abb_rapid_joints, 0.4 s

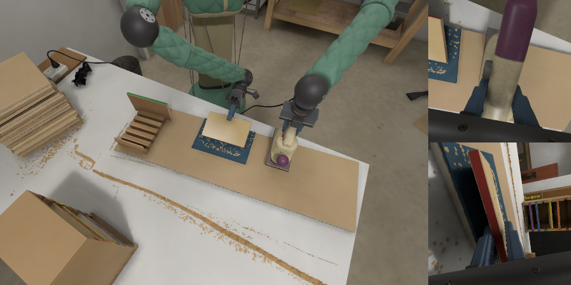R joints 90 6 -132 107 26 -107 -127, 730 16 860, 86 -40 -31, 28 -13 95, 17. L joints 91 38 -100 86 -89 81 -158, 894 217 989, 0 0 -100, 42 91 0, 34. Torso joints 734. Base. Camera 1306 -76 1669, -49 1 -87, 8 100 -3
T_ROB_R: MoveAbsJ [89.9,6.4,-132.2,107.2,26.0,-106.9,-126.6], vmax, fine, tool0;
T_ROB_R: g_MoveTo 17.2;
T_ROB_L: MoveAbsJ [91.3,38.4,-100.0,85.8,-88.8,80.7,-157.8], vmax, fine, tool0;
T_ROB_L: g_MoveTo 34.4;
Set_torso [734.0];
Set_base [0.0,0.0,0.0];

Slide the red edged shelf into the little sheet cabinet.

T_ROB_R: MoveAbsJ [90.1,6.4,-132.0,107.4,26.2,-106.9,-126.7], vmax, fine, tool0;
T_ROB_R: g_MoveTo 5.7;
T_ROB_L: MoveAbsJ [91.6,38.5,-99.9,86.0,-88.7,80.9,-157.9], vmax, fine, tool0;
T_ROB_L: g_MoveTo 24.4;
Set_base [-0.1,0.1,0.0];
